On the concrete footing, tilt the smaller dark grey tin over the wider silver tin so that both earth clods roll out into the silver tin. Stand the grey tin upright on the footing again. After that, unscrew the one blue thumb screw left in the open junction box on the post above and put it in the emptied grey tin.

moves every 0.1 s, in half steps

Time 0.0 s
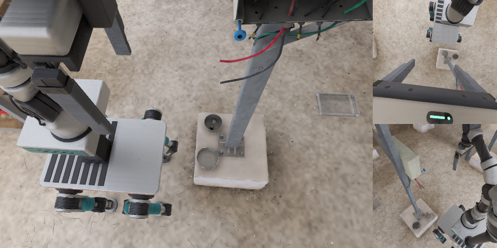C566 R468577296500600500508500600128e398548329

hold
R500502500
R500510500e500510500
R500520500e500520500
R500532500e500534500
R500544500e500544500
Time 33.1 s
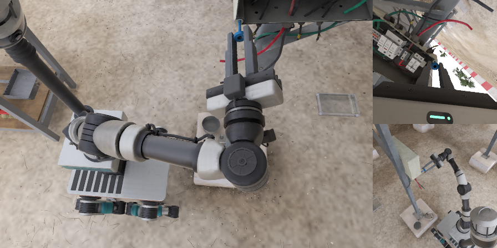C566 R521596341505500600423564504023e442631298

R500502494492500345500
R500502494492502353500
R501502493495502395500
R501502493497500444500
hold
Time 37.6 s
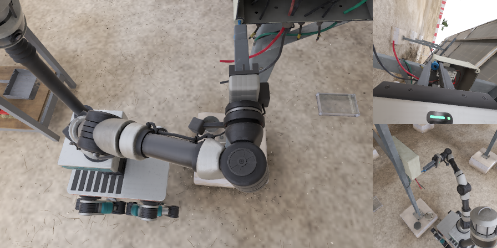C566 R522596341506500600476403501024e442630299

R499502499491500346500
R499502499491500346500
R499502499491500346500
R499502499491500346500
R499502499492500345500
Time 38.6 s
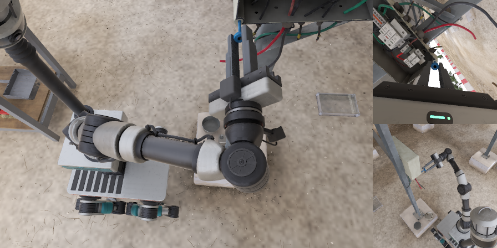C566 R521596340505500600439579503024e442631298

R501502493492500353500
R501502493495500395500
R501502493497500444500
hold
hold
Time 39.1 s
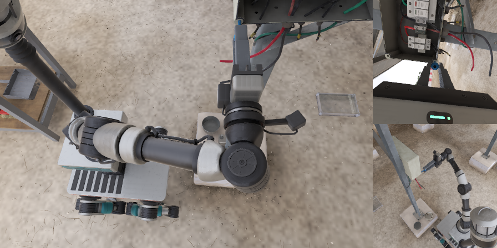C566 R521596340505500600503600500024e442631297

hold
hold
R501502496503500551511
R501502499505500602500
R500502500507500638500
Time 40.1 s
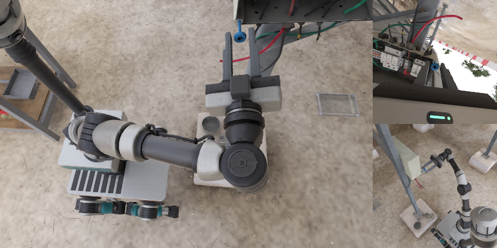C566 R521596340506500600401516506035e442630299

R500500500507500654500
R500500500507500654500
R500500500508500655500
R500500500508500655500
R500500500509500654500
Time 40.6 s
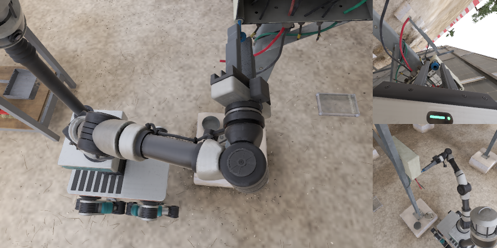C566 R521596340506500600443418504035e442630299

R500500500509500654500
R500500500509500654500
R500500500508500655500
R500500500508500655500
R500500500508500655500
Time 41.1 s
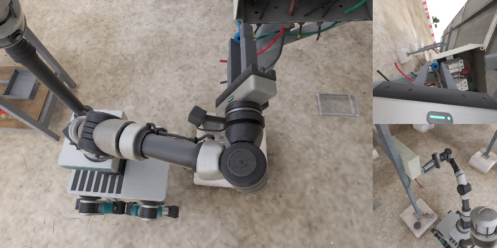C566 R521596340506500600549413497035e442630299

R500500500509500654500
R500500500509500654500
R500500500509500654500
R500500500508500655500
R500500500508500655500
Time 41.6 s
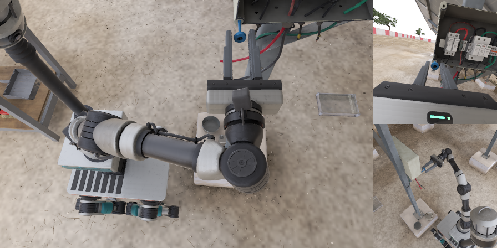C566 R521596340506500600600507494035e442630299

R500500500507500638500
R500500500503500554500
R500500500499500459480
R500500500494500387500
R501500499493500356500e500498503
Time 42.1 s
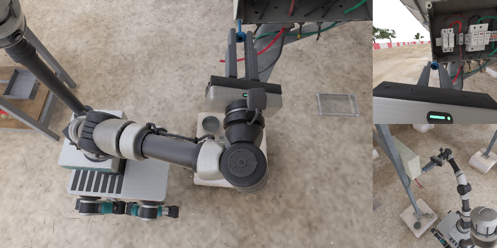C566 R521596340506500600599509494024e442630299

R500500500492500347500
R500500500493500346500
R500500500493500346500
R499500499491500346500
R499500499491500346500
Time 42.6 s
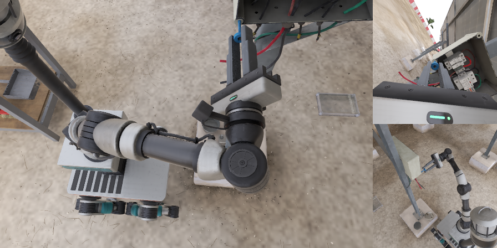C566 R521596340506500600552415497024e442630299

R499500499492500345500
R499502499492500345500
R499502499492500345500
R499502499491500346500
R499502499491500346500
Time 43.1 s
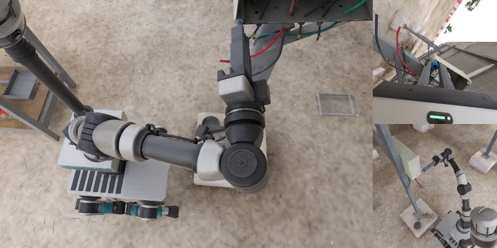C566 R521596340506500600445416503024e442630298

R499502499491500346500
R499502499491500346500
R499502499491500346500
R499502499492500345500e502500504
R500504497492500345500
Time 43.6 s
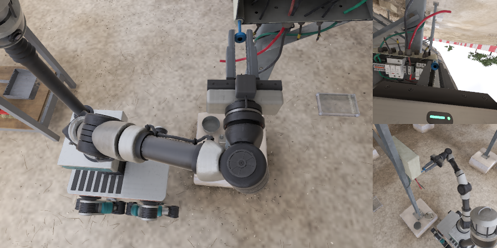C566 R521596340506500600401513506024e442630298

R500504497491500346500
R500504497491500346500
R500502494491500346500
R500502494491500346500
R501502493492500353500
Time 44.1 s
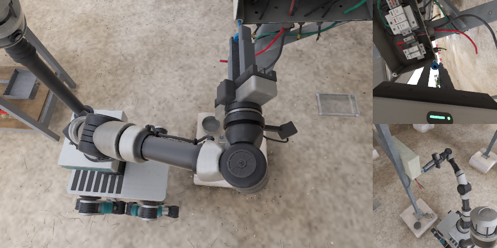C566 R521596340505500600469595502024e442631298

R501502493495500395500
R501502493497500444500
hold
hold
hold
hold
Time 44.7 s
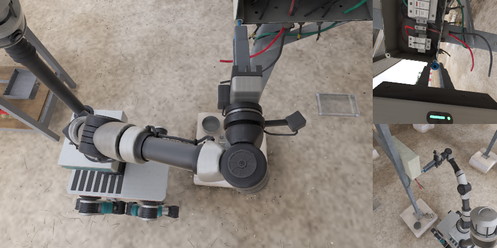C566 R521596340505500600504600500024e442631297

R501502496503500551511
R501502499505500602500
R500500503507500638500
R500500506508500650500
R500500503508500653500
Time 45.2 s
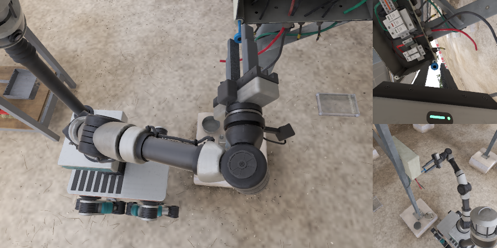C566 R521596340505500600442581503035e442631298

R500500500508500655500
R500500500508500655500
R500500500507500654500
R500500500507500654500
R500500500508500655500
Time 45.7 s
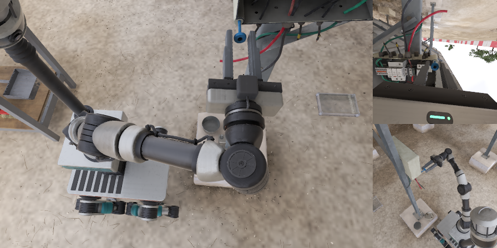C566 R521596340506500600402483506035e442631298

R500500500508500655500
R500500500509500654500
R500500500509500654500
R500500500509500654500
R500500500508500655500
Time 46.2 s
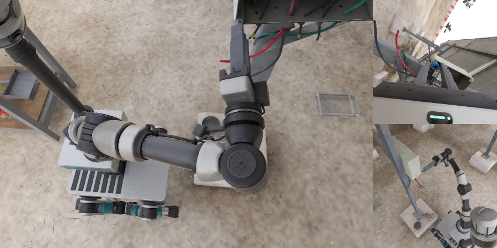C566 R521596340506500600473404502035e442630298

R500500500508500655500
R500500500508500655500
R500500500509500654500
R500500500509500654500
R500500500509500654500
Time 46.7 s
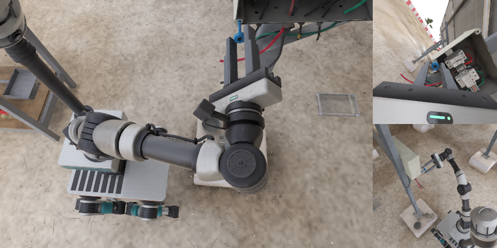C566 R521596340506500600575434496035e442630299

R500500500509500654500
R500500500508500655500
R500500500508500655500e503498508
R500500500507500638500
R500500500503500554500
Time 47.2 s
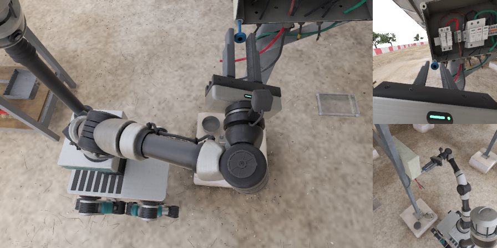C566 R521596340506500600592538495035e442630300

R500500500499500459480
R501500499494500387500
R500500500493500356500
R500500500492500347500
R500500500493500346500
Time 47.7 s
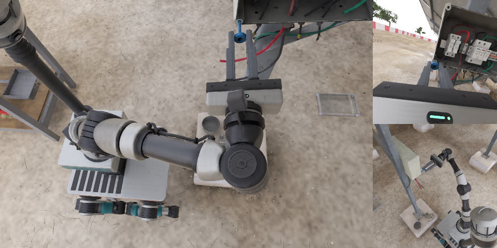C566 R521596340506500600597476494023e442630299

R500500500491500346500
R499500499491500346500
R499500499492500345500
R499500499492500345500
R499500499492500345500
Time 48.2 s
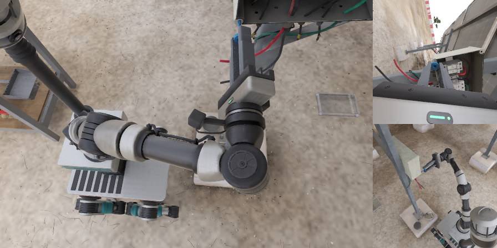C566 R522596340506500600521402499023e442631299

R499502499491500346500
R499502499491500346500
R499502499491500346500
R499502499491500346500
R499502499491500346500e500498503
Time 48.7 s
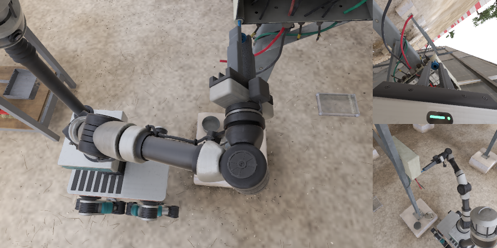C566 R521596340506500600421439505023e442631298

R499504499491500346500
R499504499491500346500
R499504499491500346500
R500504497491500346500
R501504496491500346500
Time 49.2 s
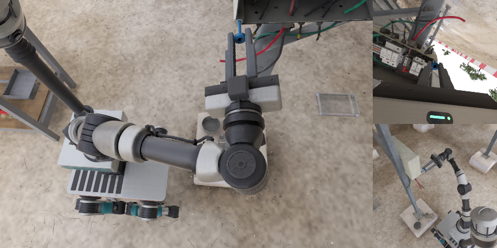C566 R521596340506500600411545505023e442631298

R501504496492500345500
R500504494492500345500
R501502493492500353500
R501502493495500395500
R501502493497500444500
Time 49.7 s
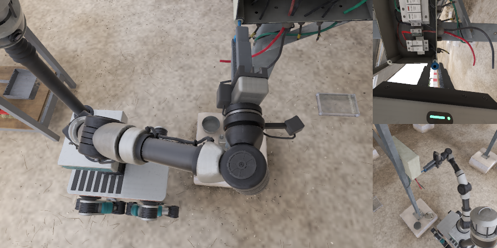C566 R521596339505500600495600500023e442631297

hold
hold
hold
hold
R501502496503500551512
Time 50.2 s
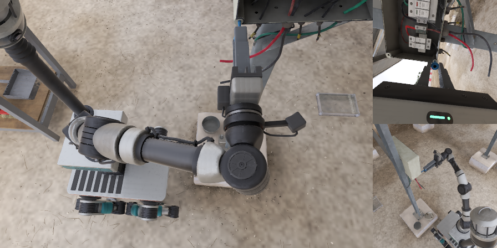C566 R521596339505500600503600500023e442631297

R501502499505500602500
R503502500506500640500
R500500503506500651500
R500500503507500654500
R500500500507500654500
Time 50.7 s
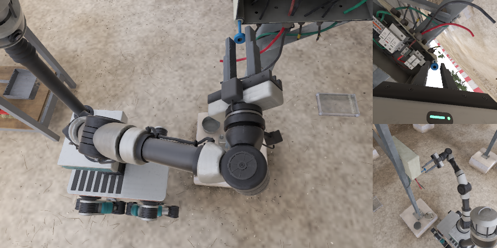C566 R521596339505500600418557504035e442631297

R500500500508500655500
R500500500508500655500
R500500500508500655500
R499500501508500653500
R500500500508500653500
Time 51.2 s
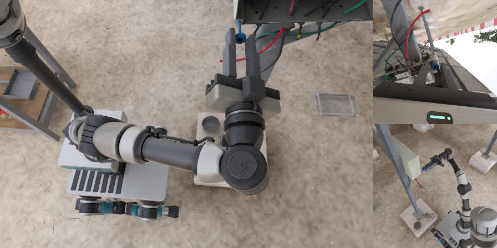C566 R521596339506500600413451505035e442631298

R500500500509500654500
R500500500508500655500
R500500500508500655500e503498508
R500500500508500655500
R500500500508500655500
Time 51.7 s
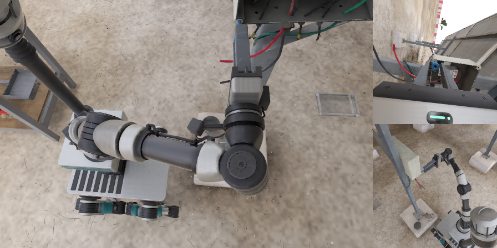C566 R521596339506500600507400500035e442630299

R500500500509500654500
R500500500509500654500
R500500500509500654500
R500500500508500655500
R500500500508500655500
